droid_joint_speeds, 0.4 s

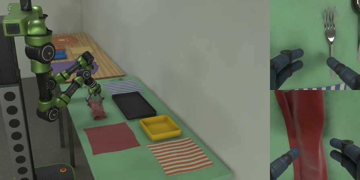R joints -39 -5 124 -25 -87 -144, 401 -19 58, -1 0 -100, -100 5 1, 52, tips 0 -35 145, 12 34 147, -12 34 147. L joints 11 -2 123 -38 -102 -125, 426 356 75, 0 0 -100, 16 99 0, 40, tips 0 29 145, 12 -28 147, -12 -28 147. Torso joints 637. Base. Camera 84 -1785 1014, 30 86 -43, 95 -31 3

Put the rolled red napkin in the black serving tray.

[-0.05, -0.01, -0.02, -0.05, 0.01, 0.05, 0.59, 0.000, 0.000, 0.000, 0.000, 0.000, 0.000, 0.000, 0.000, 0.000, 0.09, 0.03, -0.05, -0.05, -0.04, 0.11, 0.68, 0.000, 0.000, 0.000, 0.000, 0.000, 0.000, 0.000, 0.000, 0.000, 0.000, 0.000, 0.000, 0.000]
